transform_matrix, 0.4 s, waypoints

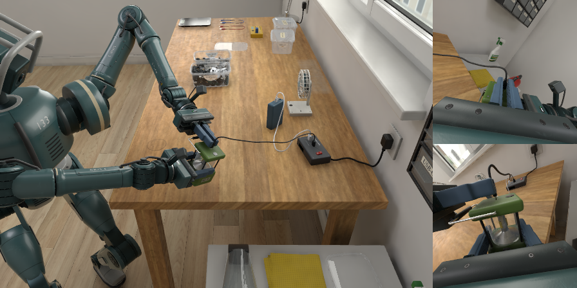R 433 366 110, 4 94 -35, 95 -14 -28, 57. L 449 388 185, 95 -14 -26, -5 -95 31, 10. Camera 1038 -123 761, -60 53 -60, 69 73 -3
right matrix: 0.308 0.951 0.038 0.433 0.324 -0.143 0.935 0.366 0.894 -0.275 -0.352 0.110; gripper: 0.057
left matrix: 0.293 -0.050 0.955 0.449 0.287 -0.948 -0.138 0.388 0.912 0.314 -0.264 0.185; gripper: 0.010

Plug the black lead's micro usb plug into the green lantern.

right matrix: 0.307 0.951 0.040 0.434 0.319 -0.142 0.937 0.366 0.897 -0.275 -0.347 0.112; gripper: 0.047
left matrix: 0.296 -0.049 0.954 0.447 0.285 -0.949 -0.137 0.385 0.912 0.312 -0.267 0.180; gripper: 0.000
